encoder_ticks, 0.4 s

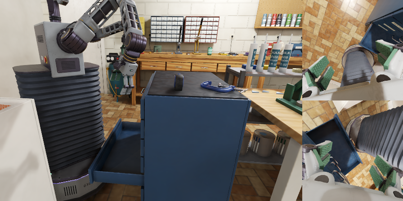R joints 138 5 107 129 38 69 76, 153 -522 876, -14 41 -90, 3 91 41, 104. L joints 96 16 -79 92 -84 103 -103, 505 -53 986, 0 0 -100, 0 -100 0, 112. Torso joints 210. Camera -257 -1249 1091, 61 72 -33, 77 -64 2
3616,2105,3262,3513,2483,2837,2917,104,3142,2226,1151,3091,1096,3216,880,112,210

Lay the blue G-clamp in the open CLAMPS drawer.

3621,2013,3248,3418,2377,2891,2883,104,3143,2226,1152,3091,1097,3216,880,112,209
